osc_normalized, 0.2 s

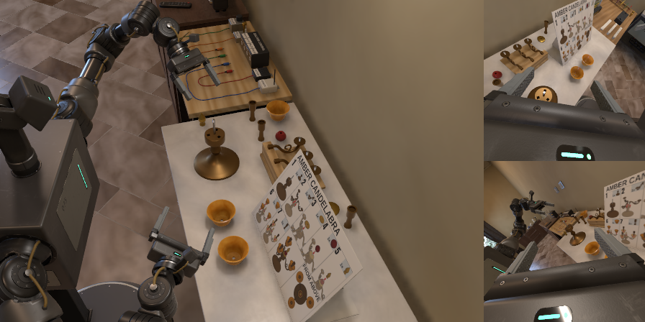R 426 -105 336, 25 96 -7, 87 -26 -42, 110. L 455 391 358, 51 -61 -60, -72 -69 8, 110. Base. Camera 534 -752 1215, 2 69 -72, 100 -4 -1

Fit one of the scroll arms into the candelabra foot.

[0.000, 0.000, 0.000, 0.000, 0.000, 0.000, -1.00, 0.048, -0.047, 0.027, 0.039, -0.010, -0.065, -1.00, 0.000, 0.000, 0.000]
